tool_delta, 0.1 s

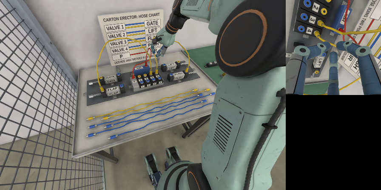R 82 334 562, -30 92 26, -18 -33 93, 15, tips 0 -15 147, 13 8 147, -13 8 147. Base. Head -17 53. Camera 553, 0 80 60, 100 0 0

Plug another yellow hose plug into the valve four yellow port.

R517540519510489519499t500500500i500500500m500500500 B500500500
